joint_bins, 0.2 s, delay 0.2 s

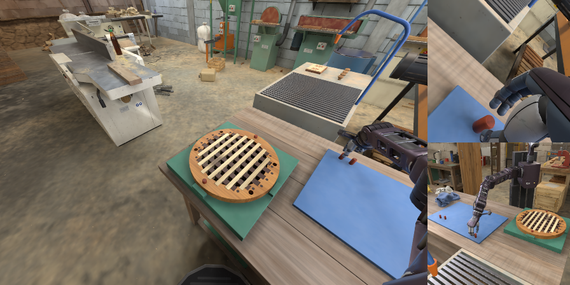R joints 85 58 -107 44 79 -43 42, 572 -561 51, 0 0 -100, 73 -69 0, 25, tips 12 20 104, 20 59 105, 6 58 105, -9 34 55, -18 33 50. Torso joints 592. Base. Camera 133 -2 537, 71 1 -70, 2 -100 0

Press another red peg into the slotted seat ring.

127 128 128 127 129 129 128 50 128 128 128 128 128 128 128 127 128 128 128 128 128 128 128 128 128 128 128
